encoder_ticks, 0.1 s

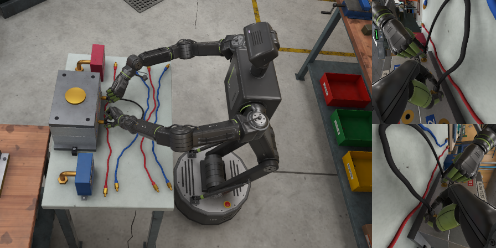R joints 51 26 -47 72 71 -45 -85, 661 -111 56, 70 1 -71, -2 100 -1, 9, tips 24 31 123, 15 65 125, 7 45 64, -10 42 57, -22 42 52. L joints 94 18 -130 70 37 2 12, 663 35 56, 71 -1 -70, 1 100 0, 11, tips 20 -29 124, 16 -64 125, 6 -45 63, -10 -43 56, -22 -42 50. Torso joints 462. Base. Camera 550 1049 1620, -15 -54 -83, -99 5 14
2623,2348,1509,2866,2860,1531,1079,9,24,31,123,15,65,125,7,45,64,-10,42,57,-22,42,52,3114,2248,567,2844,2465,2070,2185,11,20,-29,124,16,-64,125,6,-45,63,-10,-43,56,-22,-42,50,462,0,0,2048

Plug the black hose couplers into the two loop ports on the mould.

2615,2352,1505,2883,2832,1545,1112,12,17,28,124,15,66,126,7,45,68,-10,41,63,-22,41,55,3115,2247,565,2845,2467,2070,2188,12,17,-27,124,15,-66,125,6,-43,70,-10,-41,63,-21,-40,56,462,0,0,2048
